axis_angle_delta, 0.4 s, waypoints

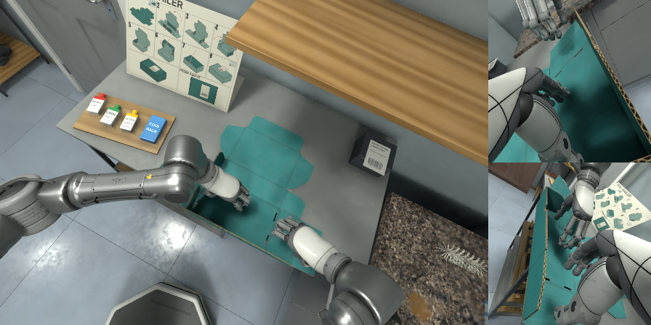R 555 -301 106, 11 10 -99, 53 84 14, 57, tips 13 15 134, 25 88 135, 6 87 135, -11 85 132. L 621 -96 54, -1 2 -100, -4 100 2, 104, tips 9 9 133, 25 -109 136, 7 -112 135, -11 -112 132. Base. Camera 452 -132 738, 41 2 -91, 31 -94 12

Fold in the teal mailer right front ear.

right position: -4.9 -1.1 -0.4; rotation: 0.36 -0.25 -0.90 23.0; gripper: 4.5; thumb: 0.0 0.2 0.0; index: 0.0 -0.4 0.0; middle: 0.0 -0.3 0.0; ring: 0.0 -0.1 0.0
left position: -0.1 -0.4 -3.6; rotation: -0.24 -0.92 0.32 0.3; gripper: 10.4; thumb: 0.0 0.1 0.0; index: 0.0 -0.3 -0.1; middle: 0.0 -0.1 0.0; ring: 0.0 -0.1 0.0
base: 0.0 0.0 0.0
